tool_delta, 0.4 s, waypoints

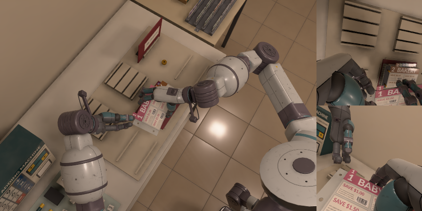R 93 1225 547, -28 96 -1, -89 -25 37, 104, tips 22 -5 153, 30 120 154, 6 119 154. L -14 1177 468, 93 27 24, 29 -95 -8, 16, tips 22 -40 153, 30 -76 154, 6 -77 155. Base. Camera 1386, 8 91 41, 100 -9 0

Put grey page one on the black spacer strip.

R419488539518490517485t500514501i500492501m500496500 L593497529525494520501t500500500m500500500 B500500500
